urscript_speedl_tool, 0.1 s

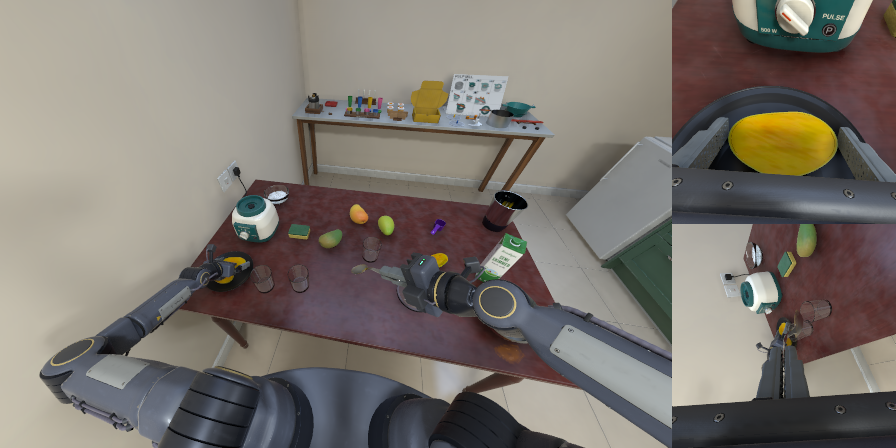R 114 438 271, -58 55 60, 41 83 -37, 2. L -437 808 553, 14 67 73, 98 -1 -18, 110. Base. Head 6 46. Camera 1584, 0 72 70, 100 0 0

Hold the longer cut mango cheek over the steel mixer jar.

speedl(in_tool([0.000, 0.000, 0.000, 0.00, 0.00, 0.00]), a=5) # right
rq_move(254) # right
speedl(in_tool([0.001, -0.007, 0.008, 0.01, 0.03, 0.00]), a=5) # left
rq_move(7) # left
set_base([0.000, 0.000, 0.00])
set_head([0.00, 0.00])
